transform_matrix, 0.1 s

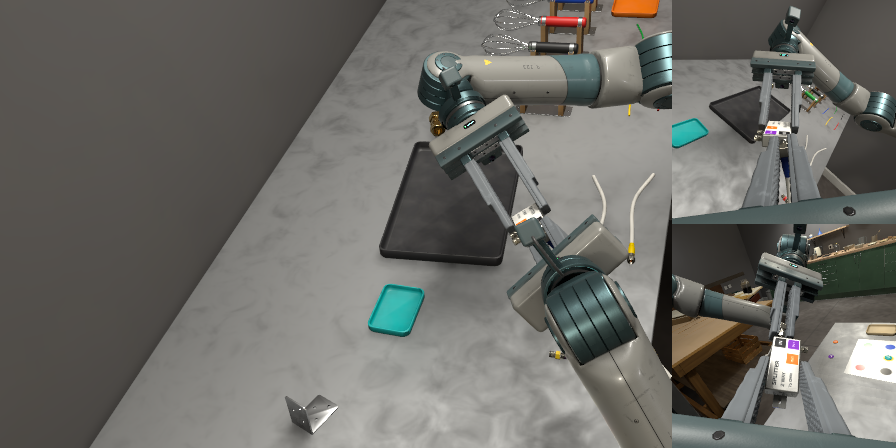R 589 212 254, -69 67 -29, 72 56 -41, 39. L 548 264 273, 42 -82 -38, -58 -57 58, 11. Camera 306 1067 1011, 43 -64 -64, -88 -45 -15
right matrix: 0.117 0.718 -0.686 0.589 0.489 0.560 0.669 0.212 0.864 -0.414 -0.286 0.254; gripper: 0.039
left matrix: 0.693 -0.584 0.423 0.548 0.025 -0.567 -0.823 0.264 0.721 0.581 -0.378 0.273; gripper: 0.011

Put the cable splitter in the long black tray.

right matrix: 0.114 0.716 -0.689 0.589 0.491 0.562 0.666 0.212 0.864 -0.414 -0.287 0.253; gripper: 0.029
left matrix: 0.535 -0.727 0.432 0.548 -0.105 -0.564 -0.819 0.264 0.838 0.393 -0.378 0.273; gripper: 0.000
